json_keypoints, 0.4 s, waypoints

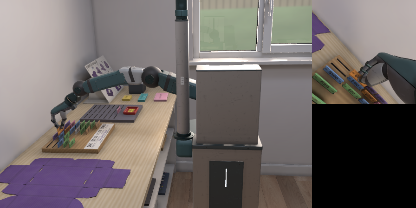R 110 803 95, 8 9 -99, -2 100 9, 0, tips 15 39 124, 24 53 126, 7 54 125. Base. Camera -1359 86 698, 94 14 -31, 14 -99 -4
{"arm": {"points": [100.5, 791.9, 213.9, 110.6, 793.1, 94.0, 110.2, 813.1, 95.8], "thumb": [14.9, 39.5, 124.4], "index": [23.9, 53.5, 125.7], "middle": [6.9, 53.6, 125.4]}, "base": [0.0, 0.0, 0.000]}

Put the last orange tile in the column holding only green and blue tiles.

{"arm": {"points": [100.8, 791.9, 213.9, 111.1, 793.1, 93.9, 110.6, 813.0, 95.7], "thumb": [15.7, 46.4, 122.2], "index": [23.0, 49.7, 124.4], "middle": [6.4, 49.8, 123.6]}, "base": [-57.8, 0.0, 0.000]}
